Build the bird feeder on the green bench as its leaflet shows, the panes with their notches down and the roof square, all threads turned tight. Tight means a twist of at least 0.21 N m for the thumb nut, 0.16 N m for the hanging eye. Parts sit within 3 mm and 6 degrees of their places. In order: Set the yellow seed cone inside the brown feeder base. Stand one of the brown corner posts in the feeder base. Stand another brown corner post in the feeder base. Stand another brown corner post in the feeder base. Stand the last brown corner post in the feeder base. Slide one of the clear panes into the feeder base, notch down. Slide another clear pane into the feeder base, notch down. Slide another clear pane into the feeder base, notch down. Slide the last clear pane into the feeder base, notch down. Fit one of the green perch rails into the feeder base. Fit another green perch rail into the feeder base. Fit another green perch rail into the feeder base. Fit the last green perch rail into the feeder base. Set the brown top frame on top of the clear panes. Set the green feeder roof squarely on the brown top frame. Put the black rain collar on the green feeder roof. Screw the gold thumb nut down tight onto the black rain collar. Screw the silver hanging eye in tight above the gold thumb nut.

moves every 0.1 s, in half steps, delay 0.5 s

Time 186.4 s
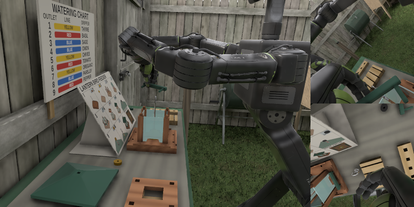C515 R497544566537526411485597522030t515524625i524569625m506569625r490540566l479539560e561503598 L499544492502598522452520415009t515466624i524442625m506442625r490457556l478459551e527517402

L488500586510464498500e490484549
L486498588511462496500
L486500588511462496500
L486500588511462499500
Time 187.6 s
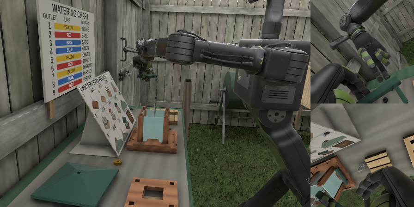C515 R495544565534516407495599515030t515524625i524569625m506569625r490540566l479539560e557506595 L489544550487591539529541414009t515466624i524442625m506442625r490457556l478459551e523505436

hold
hold
R504498498
L504498495
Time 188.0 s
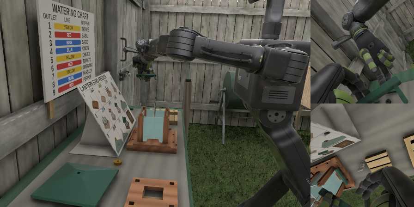C515 R495544564534516407495599515030t515524625i524569625m506569625r490540566l479539560e556506595 L489544551486591540531542415009t515466624i524442625m506442625r490457556l478459551e524503437

hold
hold
L504498498
hold
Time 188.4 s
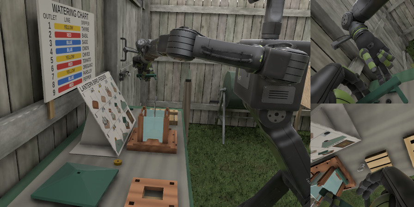C515 R495544565534516407495599515030t515524625i524569625m506569625r490540566l479539560e557506595 L489544551486591540531542415009t515466624i524442625m506442625r490457556l478459551e524503437

R507498485
R514500465498500499500
R517500452497500497500
R516500456e506494505
R512500471
R507498488
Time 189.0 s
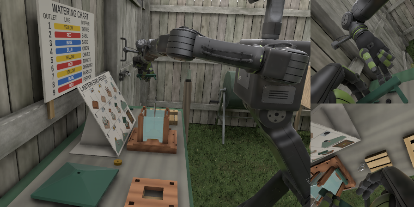C515 R495544564534516407495599515030t515524625i524569625m506569625r490540566l479539560e557506595 L489544551486591540531542415009t515466624i524442625m506442625r490457556l478459551e524503437

R504498495
hold
Rt500506500i500496500m500496500
hold
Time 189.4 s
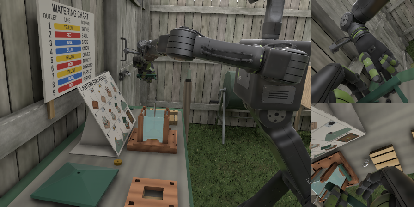C515 R498544556534514407496599514030t515524625i524569625m506569625r490540566l479539560e560504597 L489544551486591540531542415009t515466624i524442625m506442625r490457556l478459551e524503437

Rt500506500i500496500m500495500
Rt500505500i500496500m500495500
Rt500505500i500496500m500495500
Rt500505500i500496500m500495500
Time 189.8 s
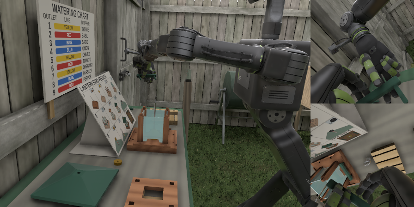C515 R498545555534514407496599514028t515525625i524568625m506568625r490540566l479539560e560504598 L489544551486591540531542415009t515466624i524442625m506442625r490457556l478459551e524503437

Rt500505500i500496500m500498500
Rt500500499i500498501m500501500
Rt501506498i499499500m500497499r500500499
Rt501512496i499496498m499493497r500500497l501501498
